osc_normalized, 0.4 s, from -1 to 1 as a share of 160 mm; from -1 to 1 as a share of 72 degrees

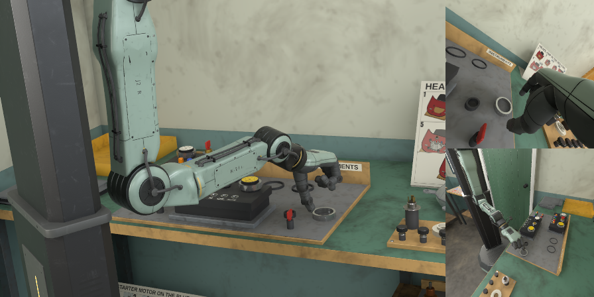R 560 98 87, 29 7 -96, 93 23 30, 45, tips 20 12 149, 20 100 150, 8 52 89, -13 48 79. Base. Camera -476 -1279 747, 47 83 -29, 85 -51 -9

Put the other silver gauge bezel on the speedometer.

[0.116, 0.106, -0.107, -0.042, 0.153, -0.003, 0.23, 0.000, 0.000, 0.000, 0.000, 0.000, 0.000, 0.000, 0.000, 0.000, 0.000, 0.000, 0.000, 0.000, 0.000, 0.000]
